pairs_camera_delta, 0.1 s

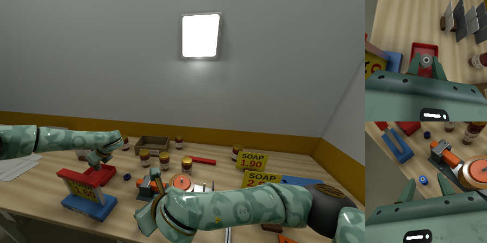R -108 264 399, -50 43 75, 70 -32 64, 55. L -412 189 600, -65 55 52, 34 -40 85, 29. Base. Camera 1357, 0 -91 -42

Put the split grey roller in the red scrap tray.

R: position x=-23 y=+19 z=+8 rotation rx=-0.1 ry=+0.9 rz=+0.4 | L: position x=+1 y=+8 z=+4 rotation rx=+0.1 ry=+0.3 rz=+0.1 grip=-28
